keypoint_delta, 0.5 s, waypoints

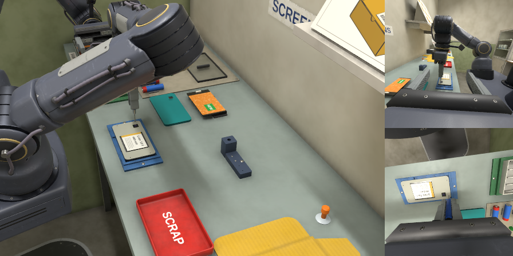R -142 562 908, 0 100 0, -33 0 94, 12. L -237 477 1053, 37 0 -93, -93 0 -37, 94. Base. Camera 640, 1 58 82, 100 -1 0

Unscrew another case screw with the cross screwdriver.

R501469500496499511503499488 L499498500502503499502503501 B500501500
